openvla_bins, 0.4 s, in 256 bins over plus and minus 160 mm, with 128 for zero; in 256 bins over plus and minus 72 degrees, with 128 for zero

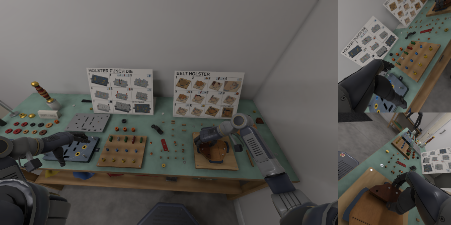R 188 176 676, 0 63 77, -100 -4 4, 46, tips 15 15 124, 24 75 125, 6 76 125, -10 43 56, -22 42 51. L -401 168 540, 0 67 75, -46 66 -59, 96, tips 15 12 123, 21 -106 124, 4 -106 125, -13 -107 122, -28 -104 102. Base. Head 3 48. Camera 667, 0 -67 -74

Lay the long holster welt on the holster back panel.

128 132 132 128 128 128 83 127 122 131 128 131 129 128 131 129 128 128 128 128 128 128 128 128 128 128 128 128 255 128 128 128 128 128 128 128 128 128 128 128 128 128 128 128 128 128 128 128 128
